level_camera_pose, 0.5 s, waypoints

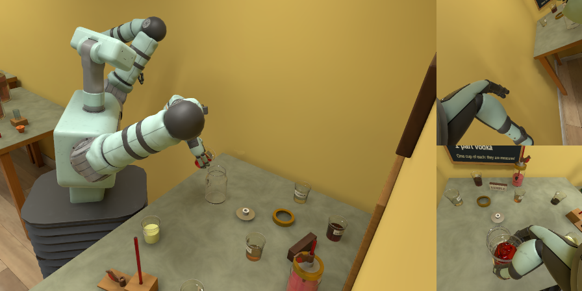R -21 595 925, 30 80 52, 25 46 -85, 44, tips 14 14 105, 17 71 106, 3 69 106. L -377 499 1378, 0 100 0, -98 0 -19, 81, tips 13 10 103, 18 -89 104, 3 -89 105. Camera 759, 2 51 86, 100 -5 0
R495649481530580552525546415044t500500500i500500500m500500500 L406625594500600500402500481081t500500500i500500500m500500500

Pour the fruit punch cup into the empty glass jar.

R497650480513577562513561422029t500508499i500499500m500493499
